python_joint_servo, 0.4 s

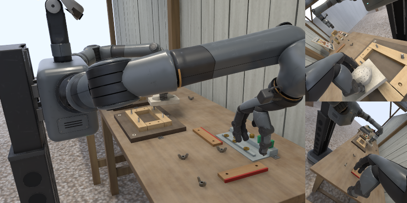R joints 71 107 -67 76 143 -104 -95, 421 -538 239, 0 0 -100, 0 100 0, 54, tips 17 12 124, 27 82 125, 6 82 125, -13 40 66. L joints 59 81 -52 107 127 -75 -66, 508 227 128, 1 0 -100, 19 98 0, 42, tips 18 -13 124, 26 -74 125, 6 -69 125, -14 -43 57. Torso joints 612. Base. Camera 23 -981 542, 32 89 -32, 93 -36 -6
right.servo_j([1.237, 1.865, -1.164, 1.320, 2.496, -1.815, -1.659])
right.gripper.move(0.054)
right.move_thumb(0.017, 0.012, 0.124)
right.move_index(0.027, 0.082, 0.125)
right.move_middle(0.006, 0.082, 0.125)
right.move_ring(-0.013, 0.040, 0.066)
left.servo_j([1.027, 1.420, -0.900, 1.862, 2.211, -1.308, -1.153])
left.gripper.move(0.042)
left.move_thumb(0.018, -0.013, 0.124)
left.move_index(0.026, -0.074, 0.125)
left.move_middle(0.006, -0.069, 0.125)
left.move_ring(-0.014, -0.043, 0.057)
torso.move(0.612)
base.move(0.000, 0.000, 0.000)

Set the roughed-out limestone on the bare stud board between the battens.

right.servo_j([1.236, 1.867, -1.165, 1.321, 2.498, -1.814, -1.661])
right.move_ring(-0.013, 0.041, 0.066)
left.servo_j([1.036, 1.367, -0.877, 1.855, 2.242, -1.492, -1.353])
left.gripper.move(0.027)
left.move_thumb(0.023, -0.069, 0.100)
left.move_index(0.023, -0.042, 0.114)
left.move_middle(0.006, -0.041, 0.110)
left.move_ring(-0.013, -0.042, 0.057)
